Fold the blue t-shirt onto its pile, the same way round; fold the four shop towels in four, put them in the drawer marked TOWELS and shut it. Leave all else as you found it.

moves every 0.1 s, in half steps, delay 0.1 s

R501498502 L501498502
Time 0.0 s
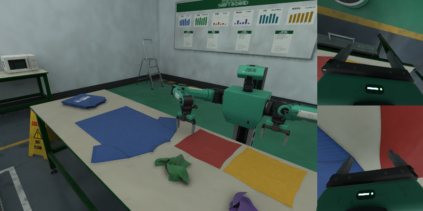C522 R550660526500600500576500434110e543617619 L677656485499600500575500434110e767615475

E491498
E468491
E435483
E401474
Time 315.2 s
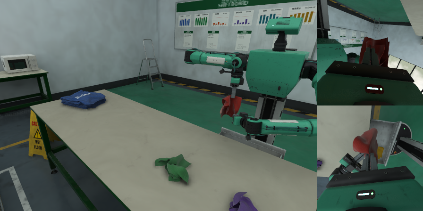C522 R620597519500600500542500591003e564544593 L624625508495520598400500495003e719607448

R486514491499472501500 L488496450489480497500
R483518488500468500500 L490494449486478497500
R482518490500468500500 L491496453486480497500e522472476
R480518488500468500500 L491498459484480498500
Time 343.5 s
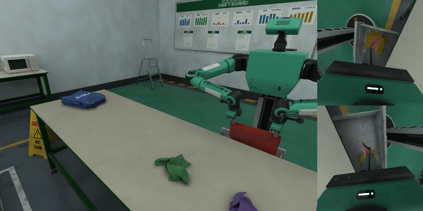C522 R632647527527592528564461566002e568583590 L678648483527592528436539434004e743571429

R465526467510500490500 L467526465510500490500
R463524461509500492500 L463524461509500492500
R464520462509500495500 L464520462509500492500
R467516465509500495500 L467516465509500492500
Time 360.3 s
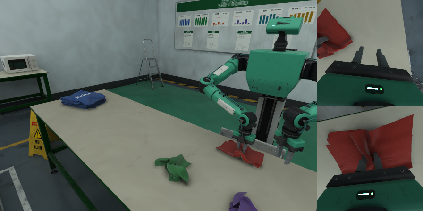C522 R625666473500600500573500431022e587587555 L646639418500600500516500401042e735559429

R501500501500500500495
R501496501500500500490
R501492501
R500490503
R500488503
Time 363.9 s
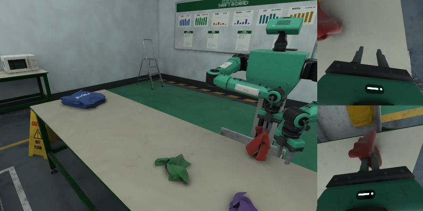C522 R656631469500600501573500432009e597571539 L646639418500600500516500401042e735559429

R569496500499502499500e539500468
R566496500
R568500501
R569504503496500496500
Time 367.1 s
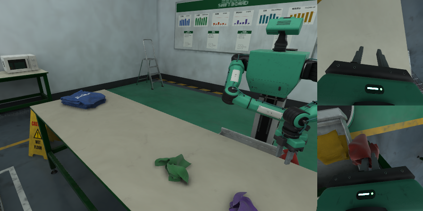C522 R705669472515598485571479433009e621597532 L646639418500600500516500401042e734558429

hold
hold
hold
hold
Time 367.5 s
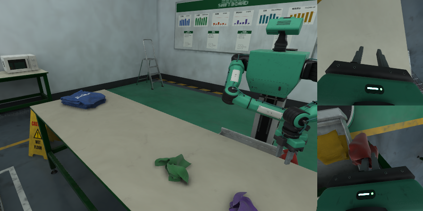C522 R705669472515598485571479433009e621597532 L646639418500600500516500401042e734558429

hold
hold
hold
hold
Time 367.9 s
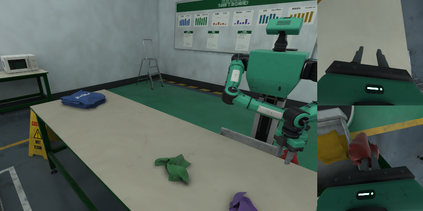C522 R705669472515598485571479433009e621597532 L646639418500600500516500401042e734558429

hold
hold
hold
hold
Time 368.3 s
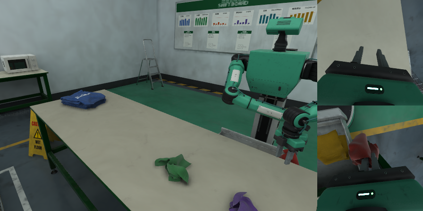C522 R705669472515598485571479433009e621597532 L646639418500600500516500401042e734558429

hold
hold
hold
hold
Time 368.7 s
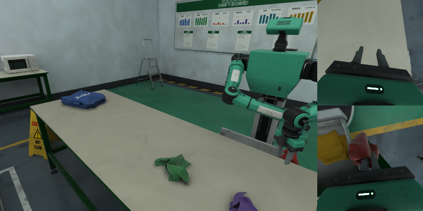C522 R705669472515598485571479433009e621597532 L646639418500600500516500401042e734558429

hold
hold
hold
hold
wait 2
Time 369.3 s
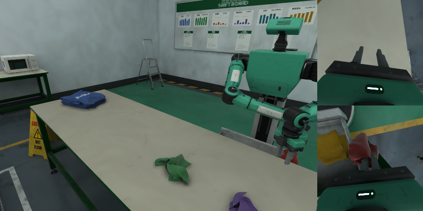C522 R705669472515598485571479433009e621597532 L646639418500600500516500401042e734558429

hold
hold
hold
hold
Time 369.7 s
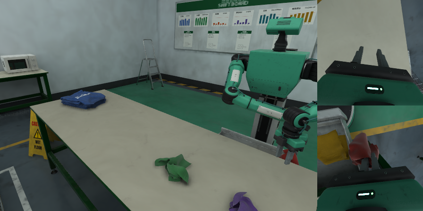C522 R705669472515598485571479433009e621597532 L646639418500600500516500401042e734558429

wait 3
R500494503
R498478504501496501500 L501496501500502500500
R496456504504492504500 L504494499500504500500
R493432504505486509500 L507494496500506500500
R490414504505480511500e496440479 L509494497500508500500
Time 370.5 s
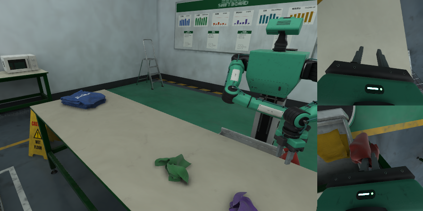C522 R704663473513598488574482435009e620592530 L647638418500600501514500401042e735558429

R487410507508478511500e496434479 L508492500499508501500
R486416511508478511500 L507490502499508501500
R484426512505474509500 L504490504504510504500
R481434512503470506500 L503490509508514509500
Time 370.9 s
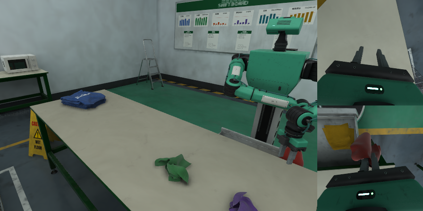C522 R701645474507600494585491448009e619579526 L648637417499600500508501400042e737558429

R476440515503468506500 L501490513514518514500
R473442518501466504500 L500488514517520517500
R467444520500464503500 L501486516517520517500
R463448525501464501500e461460515 L502486520517520517500
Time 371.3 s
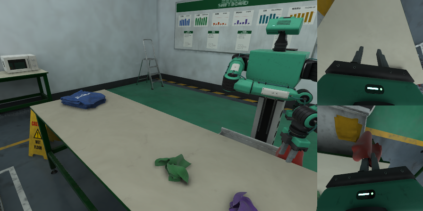C522 R696632477504600496595495470009e613571528 L648635419490599511494511401042e744560428

R458450529501464501500e461464518 L502486523518520519500
R457450530500464503500 L504486521518520519500
R454454530501464504500 L504484524517520520500
R451456533503464503500 L505484526517520520500
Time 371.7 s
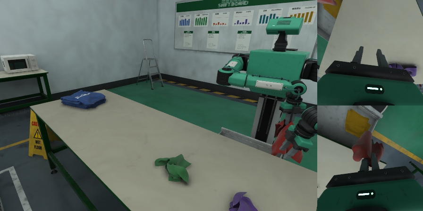C522 R686621483503600498600497500007e604564532 L649632424478593528475522406042e750564428

R451458533501464501500 L505486526517522517500
R450462534500462503500 L505486526517522517503
R451464533500462503500 L504486527518520519500e510516502
R454466533503464503500 L505488528518520519500
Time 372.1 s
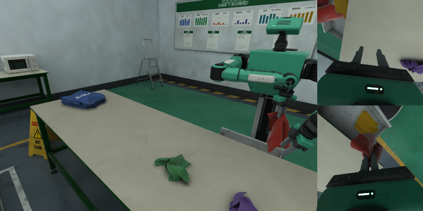C522 R675613490502600499596499528003e595559539 L650630429471586543457529414045e754568428

R457470530503464503500 L504488527518520519500
R457472527500464503500 L505490526517520517500
R460476527500464503500 L502492526515514519500
R461476526501464501500 L501492527514510520500
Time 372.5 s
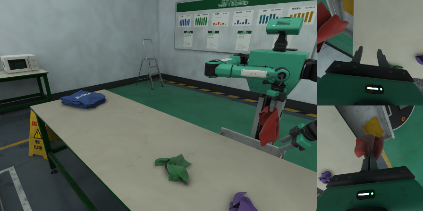C522 R667608495500600500587500550003e588556546 L651628433468577556443532424045e756572429

R463476525500464500500e470486535 L499492528512508521500
R463476525500464500500e472484535 L496492531512506521500
R461478526500464500500 L494492534514506520500e504522504
R463478525501464499500 L494492534514508520500
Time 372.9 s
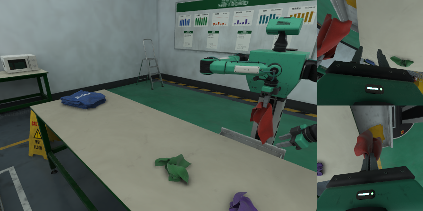C522 R658603500500600500568500573003e582552554 L650627440460564566434529431045e760578430

R463476525500464500500 L491490534512508521500
R463482525500464500500 L489494538512506521500
R463478525500462500500 L488490539512506521500
R463480525500464500500 L489492541512508521500
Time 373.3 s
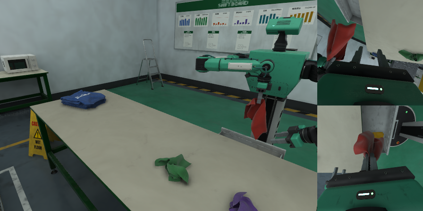C522 R651599504500600500548500587003e576551562 L648625446455552572427524436045e761583431

R464482523500464500500 L488492542512508521500
R464482523500464500500 L483492543512506521500e489528508
R464484523500464500500 L482492545514506520500e486528508
R464486523500464500500 L483492546514508520500e484532510
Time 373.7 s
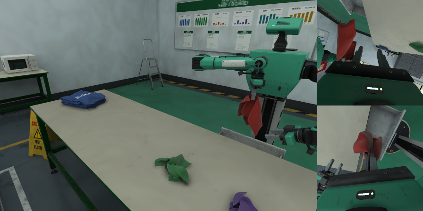C522 R642595509500600500520500598003e572551570 L644624456452537580419517443045e759589433

R464488523500462500500 L482492548512508521500
R464486523500462500500 L481490549512506521500e481546518
R466490522500464500500 L482492551512506521500e482558525
R466492522500464500500 L483492549512506521500e478564529
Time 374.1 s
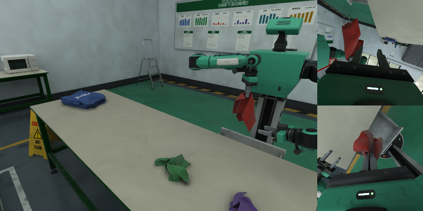C522 R635592513500600500495500600003e568551578 L641623464452523584415510448045e757598437

R470494521500468500500 L482494545512506519500e477562531
R473494518500470500500 L484494541511506517500e474556531
R478498515500476500500 L488496534507504513500e478542524
R486498511500484500500 L492496524505502509500
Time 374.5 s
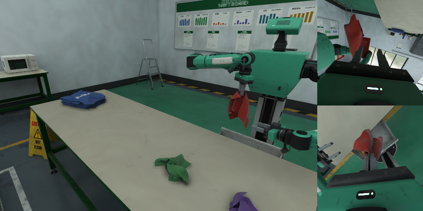C522 R629592517501600500472500596003e566552584 L637622474453510588412502453045e753609443

R493498507499492501500 L497496514503502506500
hold
L501498501500500500500
hold
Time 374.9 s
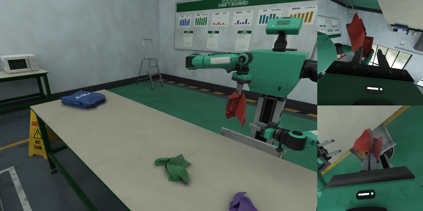C522 R627592518500600500467500594003e566552585 L636622476454507589411500454045e752611444

L500498503
hold
hold
L501498501
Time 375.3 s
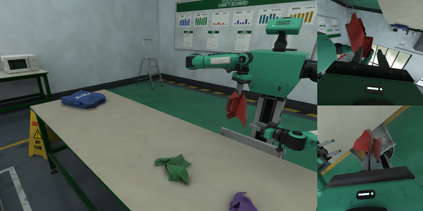C522 R627592518500600500467500594003e566552585 L636622476454507589411500454045e752611444

hold
hold
hold
hold
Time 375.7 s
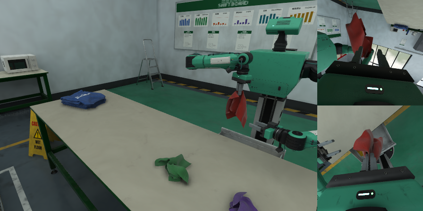C522 R627592517500600500467500594003e566552585 L636622476454507589411500454045e752611444

hold
hold
hold
hold
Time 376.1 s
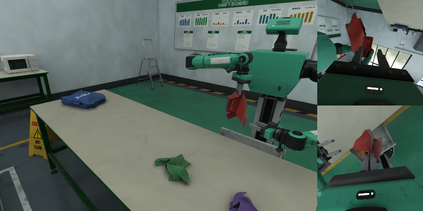C522 R627592517500600500467500594003e566552585 L636622476454507589411500454045e752611444

hold
hold
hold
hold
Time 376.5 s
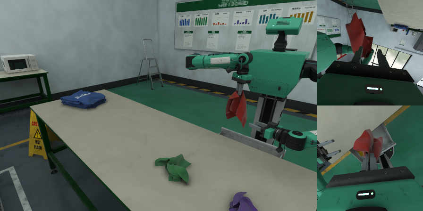C522 R627592517500600500467500594003e566552585 L636622476454507589411500454045e752611444

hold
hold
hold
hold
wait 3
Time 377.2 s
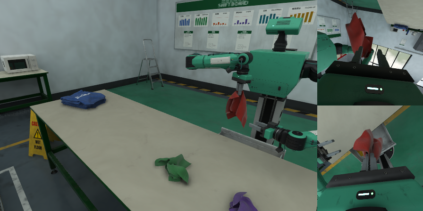C522 R627592517500600500467500594003e566552585 L636622476454507589411500454045e752611444

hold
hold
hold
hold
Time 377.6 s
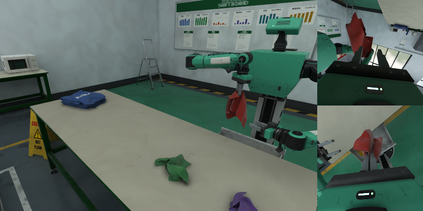C522 R627592517500600500467500594003e566552585 L636622476454507589411500454045e752611444

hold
R501498501500492500500 L497498506
R501498501500484500500 L494496508500502500500
R500498503500476500500 L490496513500504500500
R500500503500468500500 L487496515500504500497
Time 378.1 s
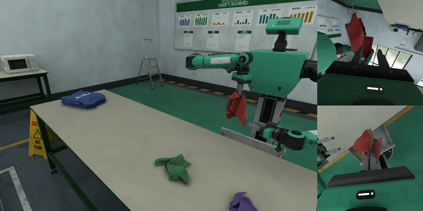C522 R627591517500600500457500590003e566553585 L635621477455507589411500455045e750611444

R501500504500466500500 L485496519500504500500
R503498503500466500500 L485496519500504500500
R501496501500464500500 L487496518500504500500
R501498501500464500500 L485496517500504500500
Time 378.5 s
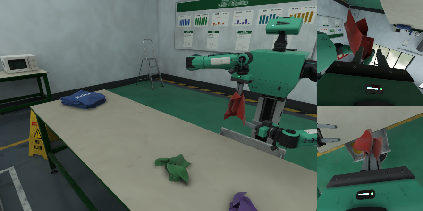C522 R627592518500600500435500576003e566554585 L631621480458507591409501458042e746612444

R501498501500466500500 L485496517499504501500
R501498501500466500500 L485494517499504501496e475494499
R501498501499466499500 L485494517500504500500
R503500503499466499500 L485496517500504500496
